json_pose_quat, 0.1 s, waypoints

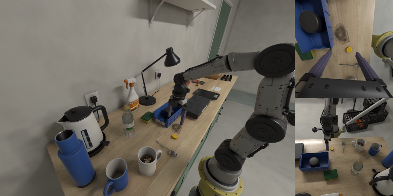R 275 -46 114, 0 0 -100, -98 20 0, 80. Camera 61 432 523, 58 -65 -48, -74 -67 0
{"arm": {"position": [0.275, -0.046, 0.114], "rotation": [0.000, 0.634, -0.773, 0.002], "gripper": 0.080}}

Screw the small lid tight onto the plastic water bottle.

{"arm": {"position": [0.258, -0.028, 0.094], "rotation": [0.000, 0.715, -0.699, -0.002]}}
